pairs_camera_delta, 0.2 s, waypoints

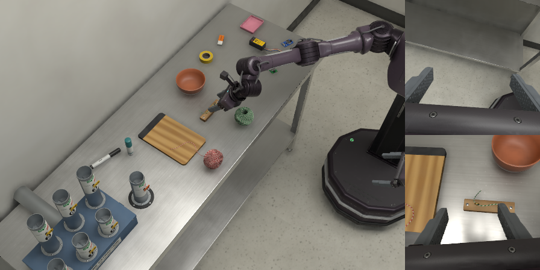R 53 -129 1915, -56 20 80, 46 -74 50, 70. L 650 124 1770, -65 3 76, 46 -78 43, 110. Camera 2485, -1 -57 -82

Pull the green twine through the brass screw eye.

done
